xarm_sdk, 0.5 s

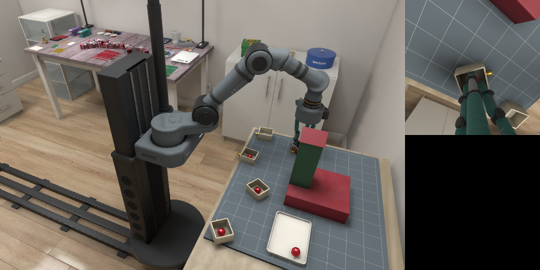R 571 226 43, 0 1 -100, -23 -97 -1, 25. Base. Camera 561 -795 804, -32 73 -61, 92 40 0
arm.set_servo_cartesian([570.6, 226.1, 42.5, -179.5, 0.0, -13.3])
arm.set_gripper_position(164)
base.move(0.0, 0.0, 0.0)

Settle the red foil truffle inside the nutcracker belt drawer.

arm.set_servo_cartesian([574.7, 222.8, 42.7, -179.6, -0.1, 9.3])
arm.set_gripper_position(135)
